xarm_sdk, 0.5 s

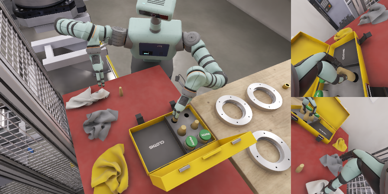R 487 -251 182, -1 0 -100, 98 22 0, 81, tips 13 -10 103, 18 89 104, 3 90 105. L 617 117 94, 0 0 -100, -89 46 0, 14, tips 13 -25 105, 18 -53 106, 4 -50 105. Base. Camera 1039 -32 792, -59 0 -81, -5 100 3
right.set_servo_cartesian([487.5, -250.5, 182.3, -179.7, -0.3, 102.6])
right.set_gripper_position(850)
right.move_thumb(12.6, -10.4, 103.3)
right.move_index(17.8, 89.0, 104.3)
right.move_middle(3.4, 89.6, 105.3)
left.set_servo_cartesian([617.2, 117.2, 93.6, 179.9, 0.2, -117.4])
left.set_gripper_position(144)
left.move_thumb(12.7, -25.1, 104.5)
left.move_index(18.2, -52.7, 105.7)
left.move_middle(3.7, -50.0, 104.8)
base.move(0.0, 0.0, 0.0)

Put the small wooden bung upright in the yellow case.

right.set_servo_cartesian([487.4, -250.5, 182.3, -179.8, -0.3, 102.6])
left.set_servo_cartesian([616.7, 116.8, 88.7, 179.8, 0.2, -117.4])
left.set_gripper_position(0)
left.move_thumb(13.6, -35.3, 101.8)
left.move_index(17.5, -45.3, 103.4)
left.move_middle(3.9, -47.2, 103.4)
